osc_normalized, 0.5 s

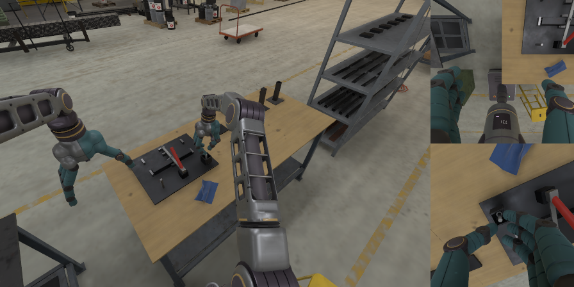R 787 -589 1057, 4 8 -100, 38 92 9, 22, tips 0 -26 231, 37 14 232, 0 24 235, -37 11 233. L 696 -4 1336, 0 0 -100, 0 -100 0, 202, tips 0 120 232, 37 -117 234, 0 -117 234, -37 -117 234. Camera 43 -57 1991, 55 -45 -70, -63 -77 0

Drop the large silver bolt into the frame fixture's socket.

[-0.102, 0.053, 0.372, 0.000, 0.000, 0.000, 0.43, 0.000, -0.064, 0.004, 0.000, 0.093, 0.008, 0.000, 0.072, 0.000, 0.000, 0.107, 0.007, -0.002, 0.002, 0.001, 0.000, 0.000, 0.000, -1.00, 0.000, 0.000, 0.000, 0.000, 0.000, 0.000, 0.000, 0.000, 0.000, 0.000, 0.000, 0.000]
